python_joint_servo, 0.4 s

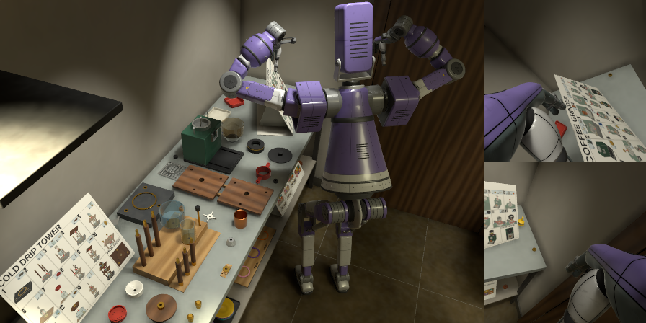R joints 136 72 -63 124 92 -96 43, 423 -251 401, 0 0 -100, 99 16 0, 96, tips 15 -12 123, 21 106 124, 4 106 125, -13 107 122. L joints 135 71 -61 124 92 -97 44, 421 249 401, 0 0 -100, -99 15 0, 96, tips 15 12 123, 24 -105 124, 6 -106 125, -10 -40 66. Torso joints 387. Base. Camera -1366 656 1313, 76 -11 -64, -14 -99 1
right.servo_j([2.367, 1.258, -1.093, 2.160, 1.613, -1.667, 0.758])
right.gripper.move(0.096)
right.move_thumb(0.015, -0.012, 0.123)
right.move_index(0.021, 0.106, 0.124)
right.move_middle(0.004, 0.106, 0.125)
right.move_ring(-0.013, 0.107, 0.122)
left.servo_j([2.352, 1.245, -1.072, 2.164, 1.610, -1.687, 0.775])
left.gripper.move(0.096)
left.move_thumb(0.015, 0.012, 0.123)
left.move_index(0.024, -0.105, 0.124)
left.move_middle(0.006, -0.106, 0.125)
left.move_ring(-0.010, -0.040, 0.066)
torso.move(0.387)
base.move(0.000, 0.000, 0.000)

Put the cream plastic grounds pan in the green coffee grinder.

right.servo_j([2.367, 1.259, -1.093, 2.160, 1.614, -1.669, 0.757])
left.servo_j([2.352, 1.245, -1.071, 2.166, 1.610, -1.687, 0.777])
left.move_index(0.024, -0.106, 0.124)
left.move_middle(0.005, -0.106, 0.125)
left.move_ring(-0.010, -0.040, 0.067)
base.move(0.002, 0.013, -0.065)
